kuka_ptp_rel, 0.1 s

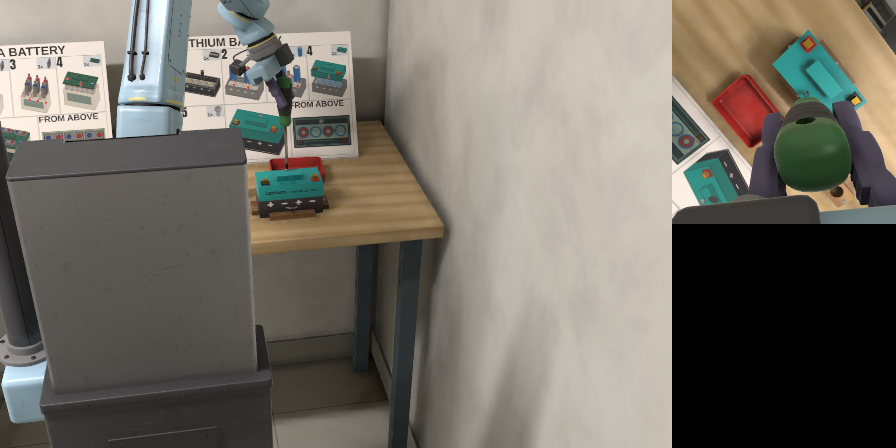R joints 13 32 -12 100 -42 62 95, 494 -266 241, -20 -40 -89, -87 49 -2, 31. Torso joints 559. Camera -1031 -73 835, 85 -16 -50, -18 -98 1

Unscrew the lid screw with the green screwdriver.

PTP_REL {A1 1.80, A2 -2.18, A3 2.14, A4 3.73, A5 -1.05, A6 -7.60, A7 -6.18}
GRIP(18.0)
